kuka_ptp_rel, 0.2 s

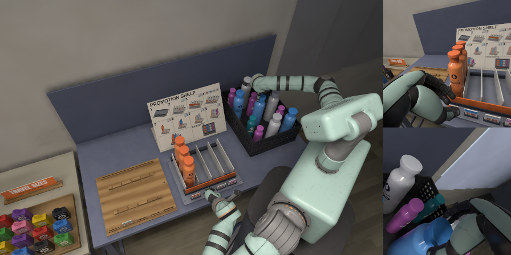R joints 29 70 -41 93 83 -120 161, 406 -518 228, -1 0 -100, -8 -100 0, 54, tips 13 6 105, 20 72 105, 5 72 105. L joints 15 57 -61 141 18 -71 128, 290 106 225, 8 -57 -82, -99 -16 1, 13, tips 13 -27 104, 20 -52 106, 6 -52 105. Torso joints 437. Base. Camera 48 576 1348, 38 -49 -79, -80 -60 -1

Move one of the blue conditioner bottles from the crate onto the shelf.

R: GRIP(45.1)
R: SET_thumb({thumb_x 0.1, thumb_y 2.0, thumb_z 0.0})
R: SET_index({index_x 0.0, index_y -2.6, index_z 0.0})
R: SET_middle({middle_x 0.0, middle_y -2.6, middle_z 0.0})
L: GRIP(12.4)
